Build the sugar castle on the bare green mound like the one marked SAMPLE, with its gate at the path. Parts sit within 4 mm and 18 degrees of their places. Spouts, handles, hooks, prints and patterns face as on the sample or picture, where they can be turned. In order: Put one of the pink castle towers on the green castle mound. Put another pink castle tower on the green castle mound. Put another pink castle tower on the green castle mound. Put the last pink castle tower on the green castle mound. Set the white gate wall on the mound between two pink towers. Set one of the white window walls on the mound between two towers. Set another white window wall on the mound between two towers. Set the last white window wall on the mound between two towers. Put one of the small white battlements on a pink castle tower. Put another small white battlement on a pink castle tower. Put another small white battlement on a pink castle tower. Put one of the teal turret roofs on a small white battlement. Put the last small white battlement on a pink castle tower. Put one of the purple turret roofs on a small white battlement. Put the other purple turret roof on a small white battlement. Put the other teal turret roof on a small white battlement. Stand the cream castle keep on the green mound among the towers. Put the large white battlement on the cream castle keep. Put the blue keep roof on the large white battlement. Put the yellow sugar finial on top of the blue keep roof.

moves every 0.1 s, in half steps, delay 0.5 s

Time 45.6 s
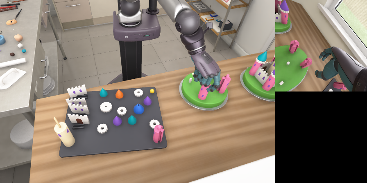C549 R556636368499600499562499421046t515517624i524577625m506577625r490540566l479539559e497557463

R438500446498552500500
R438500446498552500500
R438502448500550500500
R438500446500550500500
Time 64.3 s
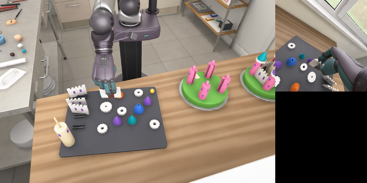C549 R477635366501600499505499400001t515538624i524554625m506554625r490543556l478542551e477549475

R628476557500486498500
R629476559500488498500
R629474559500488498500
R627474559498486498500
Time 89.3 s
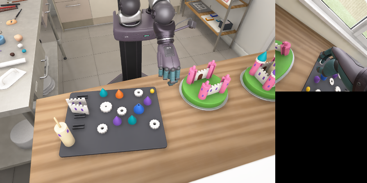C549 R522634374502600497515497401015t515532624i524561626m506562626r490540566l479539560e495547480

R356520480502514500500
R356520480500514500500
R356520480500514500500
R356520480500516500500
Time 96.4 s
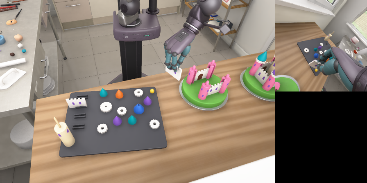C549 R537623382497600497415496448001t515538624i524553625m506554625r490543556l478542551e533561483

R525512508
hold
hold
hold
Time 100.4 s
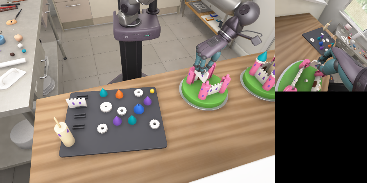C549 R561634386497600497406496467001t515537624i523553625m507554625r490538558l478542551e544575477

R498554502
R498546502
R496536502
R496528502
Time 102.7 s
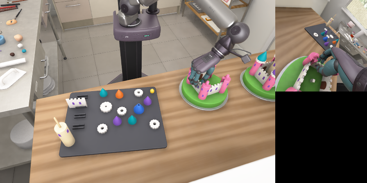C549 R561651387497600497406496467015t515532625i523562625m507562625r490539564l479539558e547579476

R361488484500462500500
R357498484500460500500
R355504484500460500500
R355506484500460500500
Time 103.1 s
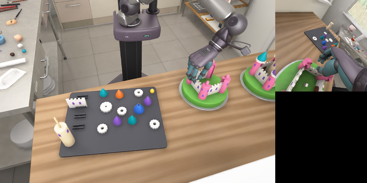C549 R555643386498600497409497459015t515532625i523562625m507562625r490540565l479539559e544574479

R354506482500460500500
R354506482500458500500
R354506482500458500500
R355506484500460500500
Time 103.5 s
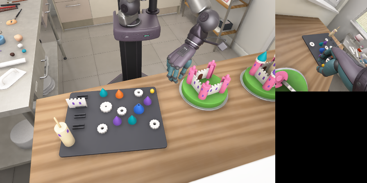C549 R531642382498600498421497438015t515532624i523562625m507562625r491540566l478539560e531559484

R352504482500460500500
R352504482500460500500
R352504482500460500500
R354506482500460500500e386492474
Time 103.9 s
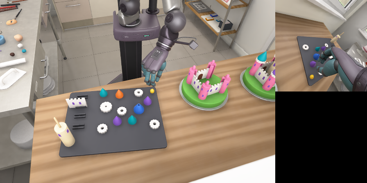C549 R507643380499600498438498422015t515532624i523562625m507562625r491540566l478539560e518552483

R352506482500460500500e386500472
R352506482500460500500e384508472
R350506481500458500500e372514473
R352504482500458500500e362522478
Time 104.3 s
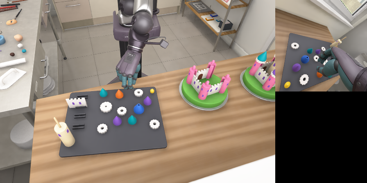C549 R484644377499600499457499410015t515532625i523562625m507562625r491540566l478539560e501548480

R356504482498460500500
R369508485498464500500
R387514488498468500500
R413518492500476500500
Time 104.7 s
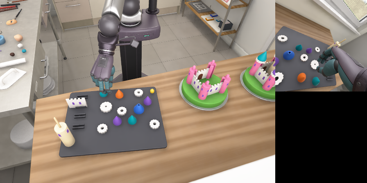C549 R461646374500600500478500402015t515532625i523562625m507562625r491540566l478539560e482549475

R442522496500484500500
R466520498
R486514501
hold
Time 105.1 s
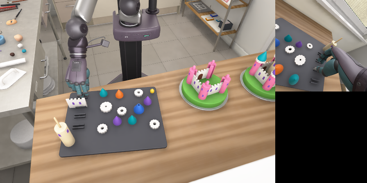C549 R442647371500600500497500400015t515532624i523562625m507562625r491540566l478539560e466552473

hold
R500500502
hold
hold
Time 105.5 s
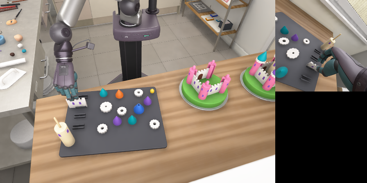C549 R432651370500600500506500400015t515532624i523562625m507562625r491540566l478539560e454558471

hold
hold
hold
R504498502
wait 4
R502510504
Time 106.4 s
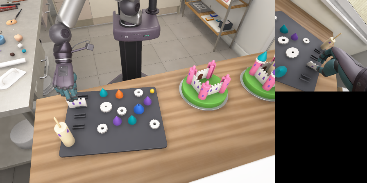C549 R432651370500600500506500400015t515532624i523562625m507562625r491540566l478539560e454558471

R502524504
R502536504
R500542502
R500538502
R500530502
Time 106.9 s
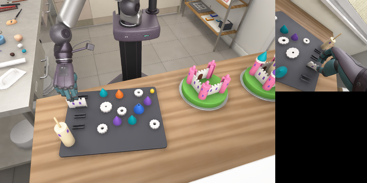C549 R432651370500600500506500400015t515532624i523562625m507562625r491540566l478539560e454558471

R500518502
hold
hold
hold
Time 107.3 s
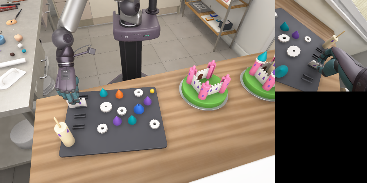C549 R432658370500600500506500400015t515532624i523562625m507562625r491540566l478539560e452560469

Rt500505500i500496500m500495500
hold
Rt500505500i500496500m500495500
Rt500505500i500496500m500495500
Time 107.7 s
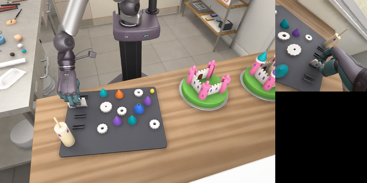C549 R432660370500600500506500400015t515532624i523562625m507562625r491540566l478539560e451561469

Rt500505500i500496500m500495500
Rt500500499i500496500m500500499
Rt501506498i500499499m499497498
Rt502514495i499496498m499494497r500500498l501500498
Rt503521492i498493497m499490496r500500497
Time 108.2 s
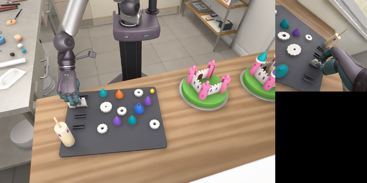C549 R432660370500600500506500400005t515537625i524557625m507557626r491540566l478539560e451561469

Rt502521492i498491497l501500497
R500494502m499490495r499500497
R500480502500498500500r499500497l500500497
R504462504500496500500i498491496r500500497
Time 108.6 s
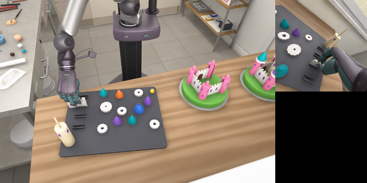C549 R432660370500600500506500400003t515538624i524556625m506556625r491540565l479539559e451561469

R521442507500486500500r500501497l500501498
R545430511500476500500r500501497l500501498
R577430517500464498500
R606436523500458498500r500501498l500501498
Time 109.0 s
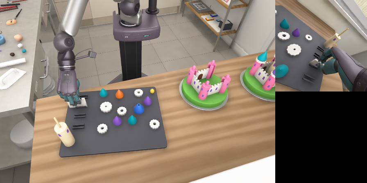C549 R432660370500600500506500400001t515539624i524556625m506555626r490540562l479539556e451561469

R626448529500452498500
R638458530500452498500
R643466532500450498500t502519492r500501499l500501499
R643468532500450498500
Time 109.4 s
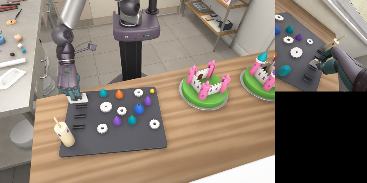C549 R438650371500600500517500401001t515539624i523556625m506555625r490541558l478540553e453557473

R643470532500450498500
R643470532500450498500
R643470532500450498500
R643470532500450498500
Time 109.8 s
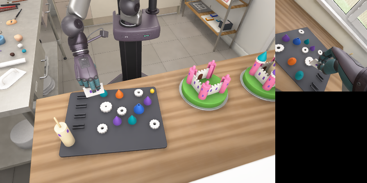C549 R459642375501600500542500409001t515539624i523556625m506555625r490542557l478541552e457553478

R643470532500450498500
R643470532500450496500
R643470532500450496500
R643470532500450496500
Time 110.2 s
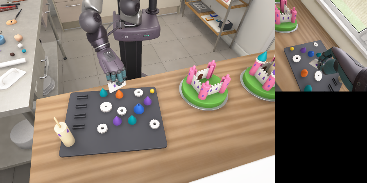C549 R482638380501600500566499424001t515539624i523556625m506555625r490542556l478542551e460551479

R643470532500452498500
R643470532498452498500
R643470532498450498500
R641470532500450498500
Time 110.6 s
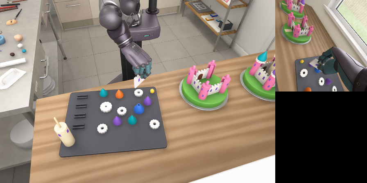C549 R506633384502600501584498446001t515539624i523556625m506555625r490542556l478542551e464551477

R641470532500450498500
R640470530500452498500
R643470532500452498500
R641470532500452498500t501519493m500490495r499501499
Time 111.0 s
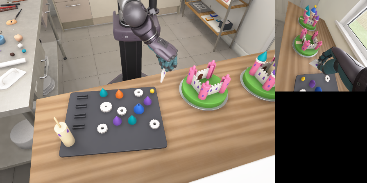C549 R526629388503600501594498467001t515539624i523556625m506555625r490542556l478542551e467552473

R638476530500452498500
R633482531500454496500
R616496528500458496500
R596508523500464498500
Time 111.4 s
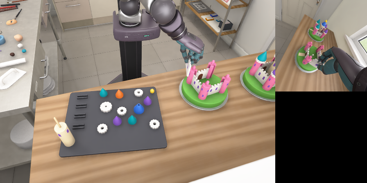C549 R552624393503600502600497498001t515539624i523556625m506555625r490542556l478542551e476557462

R565520515500474498500
R539526509
R517520507
hold
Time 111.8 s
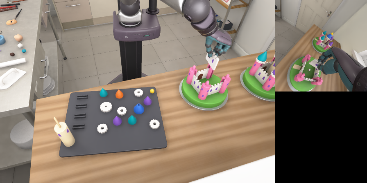C549 R574621397504600503597496524001t514539624i523555625m507555625r490543556l478542551e489565453

R498502504498498500500
R498500502
hold
R498498500500500500500
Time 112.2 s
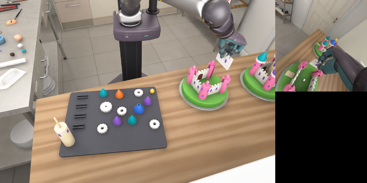C549 R583624399504600503594495535001t514539624i523555625m507555625r490543556l478542551e496571449

hold
hold
hold
hold
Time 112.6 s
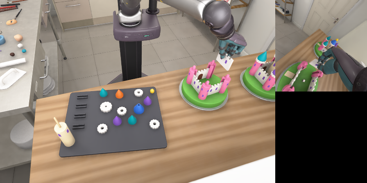C549 R583625399504600503593496536001t514539624i523555625m507555625r490543556l478542551e496571449

R496498502
R494498502
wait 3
Rr500498501
hold
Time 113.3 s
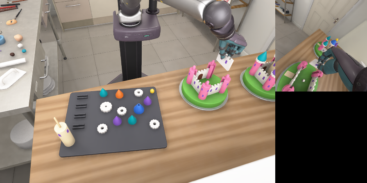C549 R583625399504600503593495536001t514539624i523555625m507555625r490543556l478542551e496571449

Rr500498501
Rr500498501
Rr500498501
Rr500498501
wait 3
R498502504498500504500
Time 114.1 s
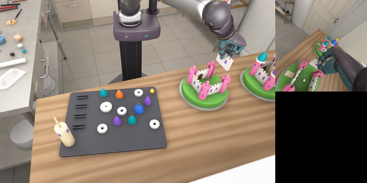C549 R583625399504600503593495536001t514539624i523555625m507555625r490539558l478542551e496571449

R498508504494500506500
R498520504
R498528504
R498532502
R498532502
R498528502
R496524502
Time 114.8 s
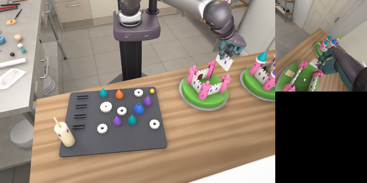C549 R583627399501600501593499536001t514539624i523555625m507555625r490538558l478542551e497571449

R496516502
hold
R498502502
hold
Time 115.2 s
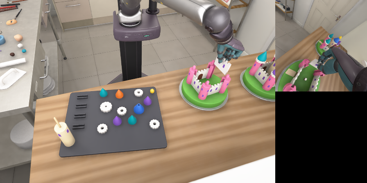C549 R583632399501600501593499536001t514539624i523555625m507555625r490538558l478542551e497572448

hold
hold
R498510502
R498524502
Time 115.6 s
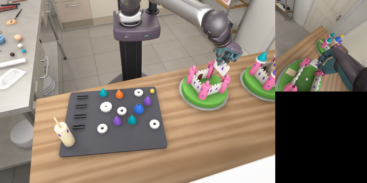C549 R583634399501600501593499536001t514539624i523555625m507555625r490538558l478542551e496572448

R496542502
R496552502
R496558502
R498558502
R498554502
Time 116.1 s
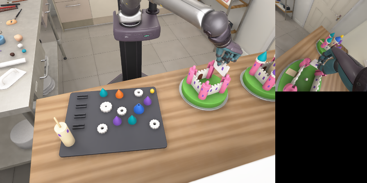C549 R583635399501600501593499536001t514539624i523555625m507555625r490538558l478542551e496572448

R498546502
R496538502
R498528502
hold
